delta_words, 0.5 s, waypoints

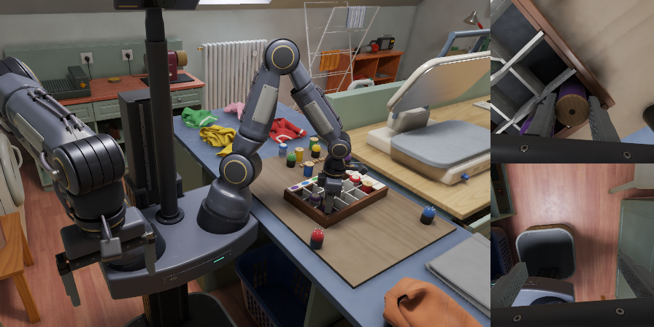R -195 461 401, 0 100 0, -84 0 -55, 110. L 301 679 929, 0 100 0, -14 0 -99, 37. Base. Camera 1598, 2 50 87, 100 -4 0

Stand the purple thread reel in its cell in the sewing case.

R away 1 tipaway 0 L up 1 tipaway 0 open 15 B500500500
